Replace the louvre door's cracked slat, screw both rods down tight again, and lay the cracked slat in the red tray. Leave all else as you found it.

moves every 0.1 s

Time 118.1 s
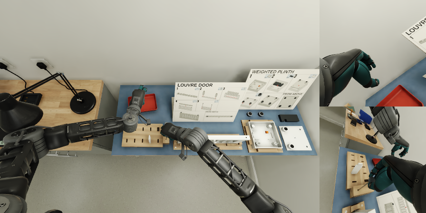C567 R507684284495600501418495557014t514531624i522560626m503559626r490543556e591633206 L475675342508582557489557419038t515480624i524427626m506427625r490460566e387619264 E516567

R500505499
R500506500
R500506500
R500506500
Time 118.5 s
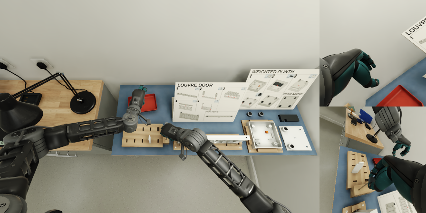C567 R507687284495600501418495557014t514531624i522560626m503559626r490543556e591634205 L475675342508582557489557419038t515480624i524427626m506427625r490460566e387619264 E516567

R500505500
R500505500
R500505500
R500506500
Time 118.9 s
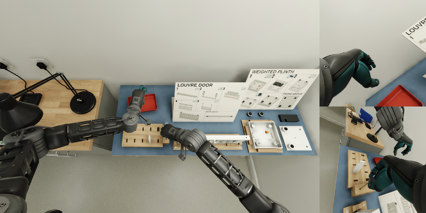C567 R507689284495600501418495557014t514531624i522560626m503559626r490543556e590634205 L475675342508582557489557419038t515480624i524427626m506427625r490460566e387619264 E516567

R500504500
R500502500
hold
hold
hold
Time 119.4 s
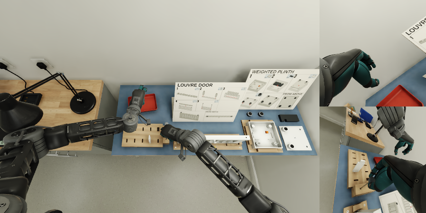C567 R507690284495600501418495557014t514531624i522560626m503559626r490543556e590634205 L475675342508582557489557419038t515480624i524427626m506427625r490460566e387619264 E516567

R500500500499501500500t501506499i499495499m501500500 Lt500495500i500506500m500505500
Rt501500500i500499500m500499500
R500499501500500500500t500498500i500502500m499502500 Lt500495500i500506500m500505500
R500497500t500496500i500504500m499504500 Lt500499500i500502500m500501500
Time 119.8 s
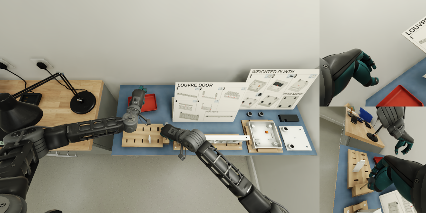C567 R507690284495600501418496557017t514529624i522562627m502560626r490543556e590634205 L475675342508582557489557419027t515475624i524433626m506432625r490460566e387619264 E516567

R500487500t500490500i500513499m500512500r500499502 Lt500492499i499505499m500504499r500500499
R502476500t501481500i500521499m501520500r500498506 L501500499t500498500i500501500m500501500r500501500
R510470500500504500500t501486500i501517499m503517499r500497507 L505497494499502501500t500493499i499504499m500504499r500500499
R518470498499509499500i501509499m503510499r500498506 L511494487496506503500t500502500i500498500m500500501r500500501
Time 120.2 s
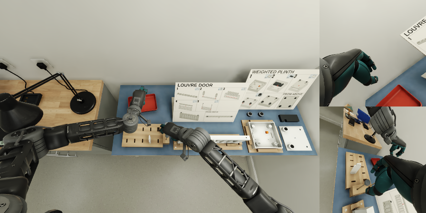C567 R509681284495600501420496559051t515514625i522580626m503578626r490541561e592633205 L476674341508582556487557419021t515470624i524435625m506434625r490460566e387619264 E516567

R527478497499514499500r500499504 L517492480493509504500
R534486498499517499500i501500500m501501500 L522489476492512505500
R538491497499519498500m501500500 L525487472491513505500m500499500
R539492497499519498500r500500501 L525487471491513505500e500491510
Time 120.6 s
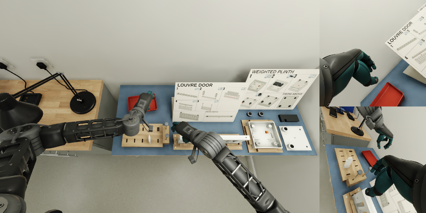C567 R525674283498600500439498579055t515512624i524582625m506581625r490540565e598630197 L486669328511590543468544416024t515472624i523434625m506434626r490460566e386616266 E516567

R539493497499519498500 L525487472491514505500e503490512
R541496497499519498500 L525487473490514506500e505492513
R544503497500519499500 L526488472490514506500e508494513
R549509498500519500500 L526488471491514505500e511495514
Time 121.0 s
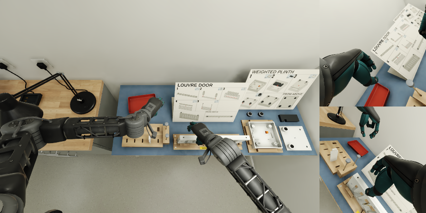C567 R543674281499600500464500593055t515512624i524582625m506581625r490540566e604626187 L497665316510595528447529420024t515472624i523434625m506433626r490460567e388613272 E516567

R551514498500518500500 L526487471491514505500
R552517499500518499500 L526487472490514506500
R550518499500517499500 L526487472490513506500
R547517499500516500500 L526488472490513505500
